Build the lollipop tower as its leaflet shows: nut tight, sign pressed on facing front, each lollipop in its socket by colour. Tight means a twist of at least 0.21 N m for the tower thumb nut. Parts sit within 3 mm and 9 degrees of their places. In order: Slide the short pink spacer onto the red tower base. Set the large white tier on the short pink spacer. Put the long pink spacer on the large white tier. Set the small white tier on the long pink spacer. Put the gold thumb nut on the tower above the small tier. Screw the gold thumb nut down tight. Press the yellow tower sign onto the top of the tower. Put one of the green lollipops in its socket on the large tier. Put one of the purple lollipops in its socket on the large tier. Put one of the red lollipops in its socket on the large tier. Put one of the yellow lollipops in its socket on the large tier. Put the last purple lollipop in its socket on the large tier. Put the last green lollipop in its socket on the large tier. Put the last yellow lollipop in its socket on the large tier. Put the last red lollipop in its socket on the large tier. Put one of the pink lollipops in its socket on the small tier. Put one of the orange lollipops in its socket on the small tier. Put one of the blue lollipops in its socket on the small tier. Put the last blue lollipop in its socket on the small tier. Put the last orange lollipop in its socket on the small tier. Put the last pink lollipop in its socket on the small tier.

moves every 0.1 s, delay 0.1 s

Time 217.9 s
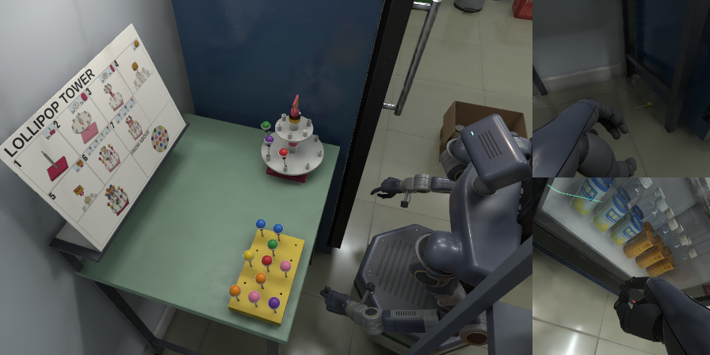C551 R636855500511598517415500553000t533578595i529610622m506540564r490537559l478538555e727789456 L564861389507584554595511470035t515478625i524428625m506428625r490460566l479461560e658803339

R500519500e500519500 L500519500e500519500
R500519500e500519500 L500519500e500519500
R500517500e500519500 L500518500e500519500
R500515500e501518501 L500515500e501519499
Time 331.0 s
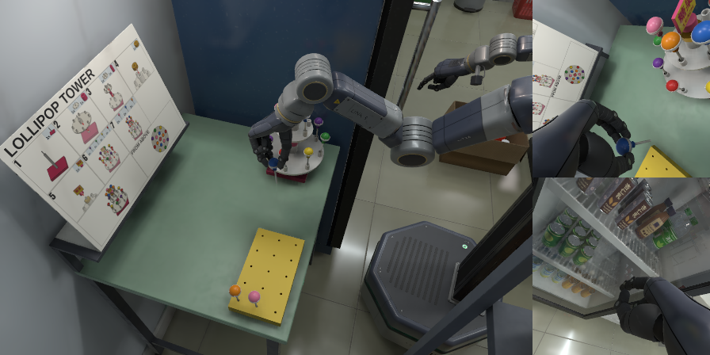C551 R646704504511598517415500553000t533578595i529610622m506540564r490537559l478538555e738639461 L506658393503593464576474440017t515470624i524439625m506437626r490458556l478458551e580650395

L513465541501506500500t501488497i499505499
L512467543500508500500t500490497i499504499m500506497
L511471546500509500500
L509476548500511500500
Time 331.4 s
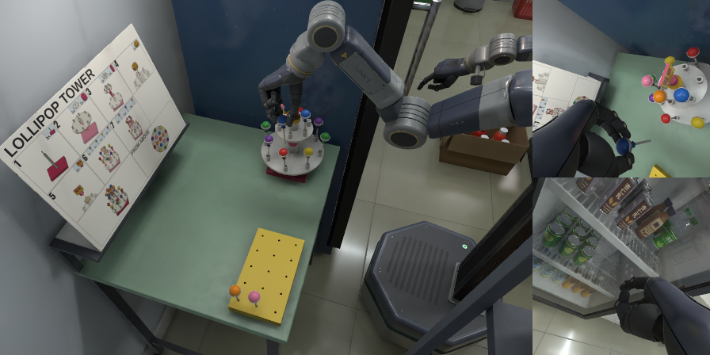C551 R646704504511598517415500553000t533578595i529610622m506540564r490537559l478538555e738639461 L511643412498593464569475432017t515470624i524439625m506437625r490457556l478458551e578642403

L508481549501514500500e501481522
L506491550501519501500t501490498
L503504548501523501500t501489498
L501520538501525501500
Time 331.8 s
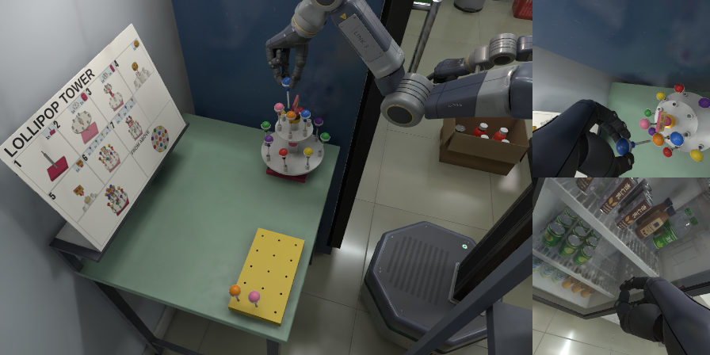C551 R647704504511598517415500553000t533578595i529610622m506540564r490537559l478538555e738639461 L513637435489593466550475417018t515471624i524439625m507437625r490457556l478458551e579636411

L499531526502524501500t501487496i499505498m499507497
L499532513502518501500t501486495i499506498m499508497
L499526504501510501500t502485495
L500515499501505500500t501488497i499505499
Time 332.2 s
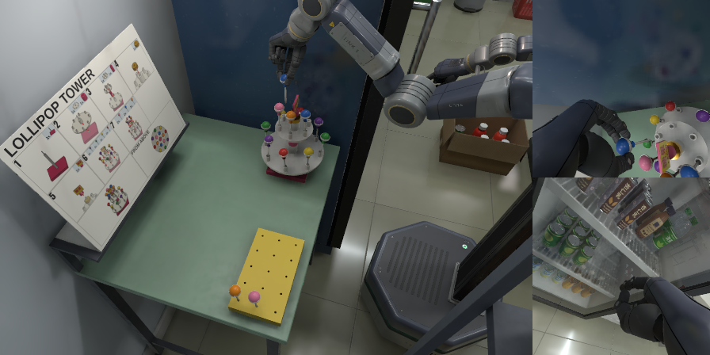C551 R646704504511598517415500553000t533578595i529610622m506540564r490537559l478538555e738639461 L512650445478593472523476405017t515470624i523439625m506437625r490457556l478458551e581641409

Lt501491498i499504499m500506498
hold
hold
hold
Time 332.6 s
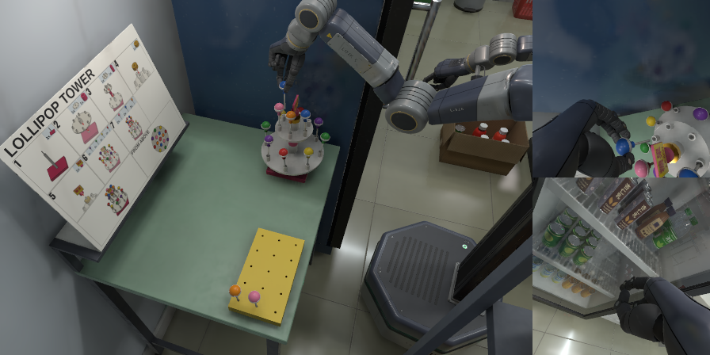C551 R647704504511598517415500553000t533578595i529610622m506540564r490537559l478538555e738639461 L512652445478594473520477405018t515471624i523438625m506437625r490457556l478458551e581641409

hold
hold
L501499498
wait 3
L501501499
L501503499
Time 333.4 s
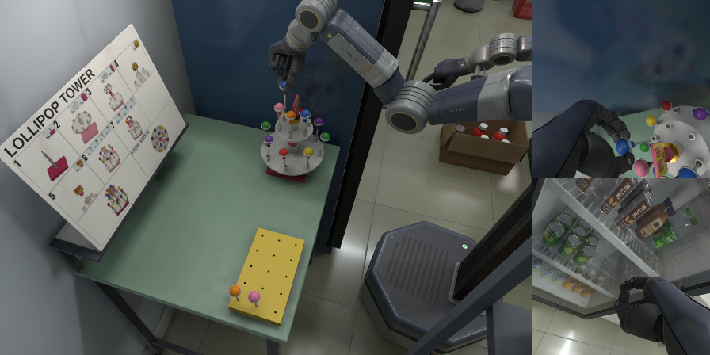C551 R647704504511598517415500553000t533578595i529610622m506540564r490537559l478538555e738639461 L512652445478594473520477405018t515471624i523438625m506437625r490457556l478458551e582642409

L501504500
L501505500
L501505500
L501505499
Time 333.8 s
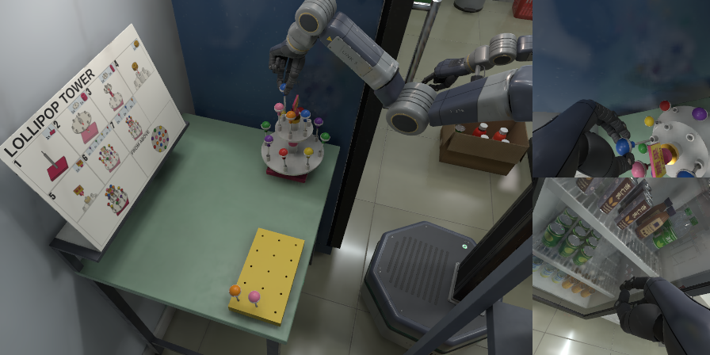C551 R647704504511598517415500553000t533578595i529610622m506540564r490537559l478538555e738639461 L512655445478594473520477405018t515471624i523438625m506437625r490457556l478458551e582643408

L500505499
L500505499
L501505499
L500504499
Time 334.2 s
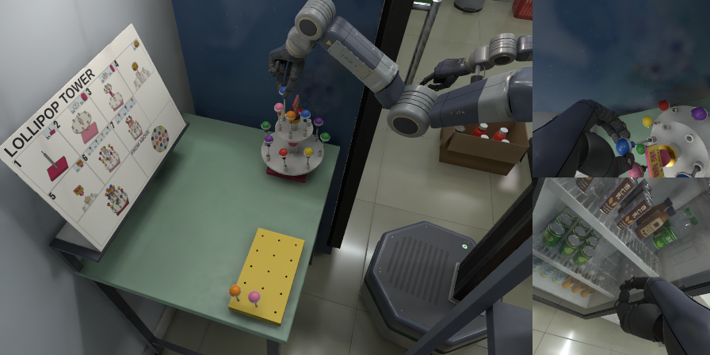C551 R647704504511598517415500553000t533578595i529610622m506540564r490537559l478538555e738639461 L512657445478594473520477405018t515471624i523438625m506437625r490457556l478458551e583644408

L499504499
L499504499
L501505499
L502505499
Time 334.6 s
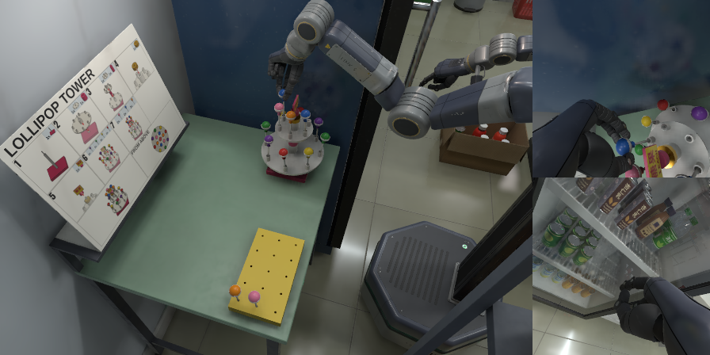C551 R647704504511598517415500553000t533578595i529610622m506540564r490537559l478538555e738639461 L512659445478594473520477405018t515471624i523438625m506437625r490457556l478458551e583645407

L501504499
L501504499t500490497
L501505499
L501504499
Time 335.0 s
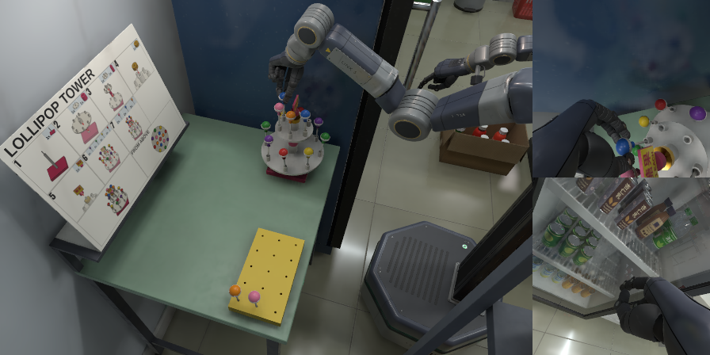C551 R647704504511598517415500553000t533578595i529610622m506540564r490537559l478538555e738639461 L512662446478594473520477405018t515471624i523438625m506437625r490457556l478458551e584646407

hold
hold
Li500504499
Lt500495499i500502499m500503499
Lt500501500i500499500m500499500
